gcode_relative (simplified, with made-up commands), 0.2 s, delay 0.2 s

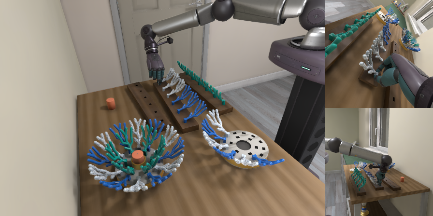R 540 -335 41, 6 0 -100, 3 100 0, 0, tips 15 35 124, 16 56 126, 6 44 73, -10 40 64, -21 39 58. Base. Camera 810 531 508, -25 -78 -57, -94 34 -6

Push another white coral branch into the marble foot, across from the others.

G91 G1 X0.3 Y-0.3 Z9.4
M100 (middle) 0.0 0.1 -1.7
M100 (ring) 0.1 -0.1 -1.4
M100 (little) 0.2 0.5 -1.1
